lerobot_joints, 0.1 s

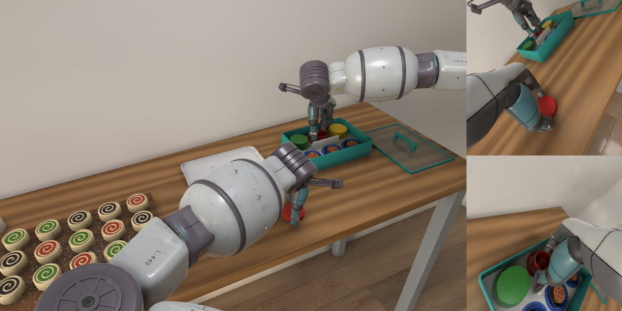R joints 143 28 -107 85 -104 102 -65, 862 -167 54, -6 1 -100, 43 -90 -4, 29, tips 22 24 153, 22 92 155, 9 55 85. L joints 143 56 -104 129 73 -56 46, 636 97 21, 0 0 -100, -82 58 0, 36, tips 22 -19 154, 21 -95 155, 9 -54 91. Torso joints 291. Camera 103 528 676, 73 -36 -58, -47 -88 -5
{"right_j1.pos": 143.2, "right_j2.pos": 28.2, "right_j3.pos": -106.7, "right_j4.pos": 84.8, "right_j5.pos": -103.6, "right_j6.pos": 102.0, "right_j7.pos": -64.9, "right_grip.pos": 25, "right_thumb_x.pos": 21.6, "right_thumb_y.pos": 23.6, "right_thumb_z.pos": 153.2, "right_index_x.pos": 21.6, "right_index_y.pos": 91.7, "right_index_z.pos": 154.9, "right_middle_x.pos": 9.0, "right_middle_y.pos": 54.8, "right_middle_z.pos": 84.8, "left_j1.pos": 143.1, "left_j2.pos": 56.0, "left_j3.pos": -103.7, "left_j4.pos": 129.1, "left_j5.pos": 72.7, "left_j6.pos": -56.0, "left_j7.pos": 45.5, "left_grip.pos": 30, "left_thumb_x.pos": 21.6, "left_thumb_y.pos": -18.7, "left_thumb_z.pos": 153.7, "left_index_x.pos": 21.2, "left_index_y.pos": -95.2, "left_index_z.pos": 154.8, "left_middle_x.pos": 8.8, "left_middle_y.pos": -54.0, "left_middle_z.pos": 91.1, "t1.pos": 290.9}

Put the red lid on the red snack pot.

{"right_j1.pos": 143.0, "right_j2.pos": 27.4, "right_j3.pos": -106.6, "right_j4.pos": 82.7, "right_j5.pos": -102.2, "right_j6.pos": 102.9, "right_j7.pos": -67.2, "right_grip.pos": 12, "right_thumb_x.pos": 22.1, "right_thumb_y.pos": 28.6, "right_thumb_z.pos": 152.7, "right_index_x.pos": 21.8, "right_index_y.pos": 86.9, "right_index_z.pos": 154.3, "right_middle_x.pos": 9.0, "right_middle_y.pos": 54.8, "right_middle_z.pos": 84.7, "left_j1.pos": 143.0, "left_j2.pos": 55.9, "left_j3.pos": -103.8, "left_j4.pos": 129.0, "left_j5.pos": 72.7, "left_j6.pos": -56.0, "left_j7.pos": 45.5, "left_grip.pos": 28, "left_thumb_x.pos": 22.0, "left_thumb_y.pos": -20.6, "left_thumb_z.pos": 153.6, "left_index_x.pos": 21.3, "left_index_y.pos": -93.2, "left_index_z.pos": 154.7, "left_middle_x.pos": 8.8, "left_middle_y.pos": -54.1, "left_middle_z.pos": 90.5, "t1.pos": 290.8}
